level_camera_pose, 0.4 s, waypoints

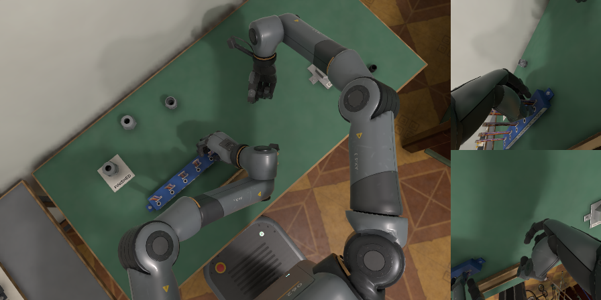R 80 987 322, -23 42 -88, 41 86 30, 16, tips 17 24 108, 26 69 109, 6 43 74, -13 41 66. L -45 1008 175, -39 90 -20, 64 11 -76, 17, tips 16 -30 124, 25 -63 125, 6 -64 125, -14 -63 121. Camera 1057, -1 98 18, 100 1 0
R520747331477542412541586530016t500500500i500500500m500500500r500500500 L489752294461590480564511424017t500500500i500500500m500500500r500500500

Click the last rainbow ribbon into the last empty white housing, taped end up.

L488752294465591477566507425017t500500499i500499500m500499500
